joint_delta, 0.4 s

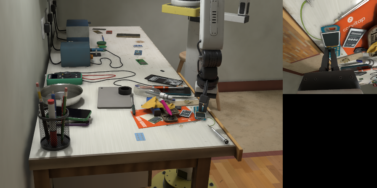R joints -39 70 93 -1 28 11, 425 253 17, -14 -12 -98, 48 -87 4, 5. Camera 1462 713 520, -76 -52 -38, -58 82 3

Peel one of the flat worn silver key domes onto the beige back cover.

R500491507500503500502
